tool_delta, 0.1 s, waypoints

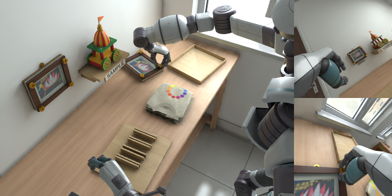R 65 1058 1348, 0 100 1, 98 0 22, 15, tips 22 40 153, 34 78 155, 8 75 154. L -172 865 518, -56 64 53, 46 77 -44, 24, tips 21 -35 153, 30 -80 155, 6 -80 155. Base. Camera 1112, -1 71 71, 100 1 0

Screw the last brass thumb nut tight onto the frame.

R500500498500500500485t501503500i499498500m499500500 L500500500500500501499t500500500m500500499 B500500500
